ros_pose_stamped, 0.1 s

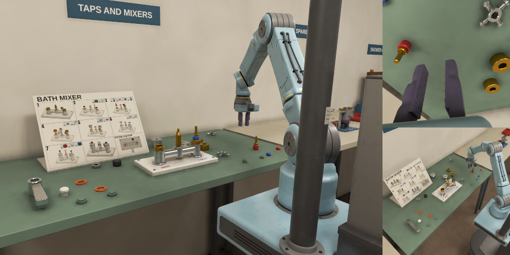R 548 -225 138, 0 1 -100, 17 99 1, 24. Base. Camera -388 697 397, 80 -56 -21, -57 -82 1
pose: {position: {x: 0.5480, y: -0.2245, z: 0.1375}, orientation: {x: -0.085, y: -0.996, z: -0.004, w: 0.000}}
gripper: {position: 0.0236}
base: {forward: 0.0000, left: 0.0000, turn_left: 0.000}

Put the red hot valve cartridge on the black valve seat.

pose: {position: {x: 0.5416, y: -0.2738, z: 0.1241}, orientation: {x: -0.086, y: -0.996, z: -0.003, w: -0.001}}
base: {forward: 0.0000, left: -0.0002, turn_left: 0.000}
